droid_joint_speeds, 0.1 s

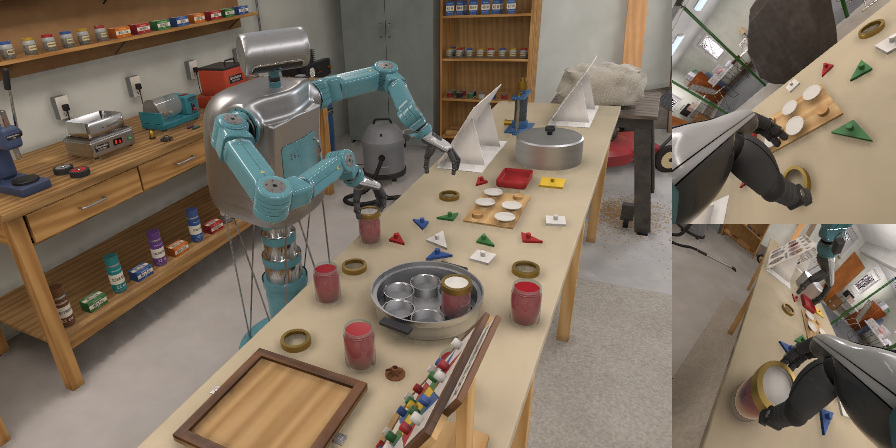R joints 73 36 -84 124 53 -60 27, 382 -16 106, 0 0 -100, 45 89 0, 65, tips 14 5 124, 23 86 125, 7 85 125. L joints 108 66 -117 120 46 -63 84, 497 320 132, 0 0 -100, -97 -25 0, 77, tips 15 -1 124, 24 -92 125, 6 -92 125. Torso joints 301. Base. Camera 1085 -1378 818, -47 77 -44, 87 48 -8

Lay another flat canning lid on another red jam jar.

[-0.38, -0.46, 0.11, 0.24, -1.13, -1.50, 1.96, 0.47, 0.000, 0.000, 0.000, 0.000, 0.000, 0.000, 0.000, 0.000, 0.000, 0.00, -0.01, 0.00, -0.01, 0.00, 0.00, 0.00, 0.20, 0.000, 0.000, 0.000, 0.000, 0.000, 0.000, 0.000, 0.000, 0.000, 0.000, 0.000, 0.000, 0.00]
